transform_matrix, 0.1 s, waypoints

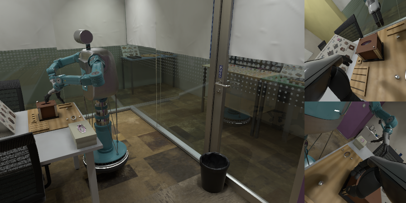R 365 -80 923, 2 1 -100, -1 100 0, 30, tips 16 24 124, 24 69 125, 7 69 125. L 419 252 951, 0 0 -100, -70 71 0, 96, tips 15 29 113, 22 -122 114, 4 -123 115. Base. Camera 530 2005 1517, -45 -82 -34, -87 49 -2
right matrix: -1.000 -0.013 0.021 0.365 -0.012 1.000 0.005 -0.080 -0.021 0.005 -1.000 0.923; gripper: 0.030; thumb: 0.016 0.024 0.124; index: 0.024 0.069 0.125; middle: 0.007 0.069 0.125
left matrix: -0.709 -0.705 0.001 0.419 -0.705 0.709 -0.002 0.252 0.001 -0.002 -1.000 0.951; gripper: 0.096; thumb: 0.015 0.029 0.113; index: 0.022 -0.122 0.114; middle: 0.004 -0.123 0.115
base: 0.000 0.000 0.000

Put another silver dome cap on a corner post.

right matrix: -0.999 -0.013 0.045 0.321 -0.012 1.000 0.023 -0.086 -0.045 0.023 -0.999 0.908; gripper: 0.031
left matrix: -0.709 -0.705 0.001 0.419 -0.705 0.709 -0.002 0.252 0.001 -0.002 -1.000 0.950; thumb: 0.015 0.028 0.114; index: 0.021 -0.123 0.114
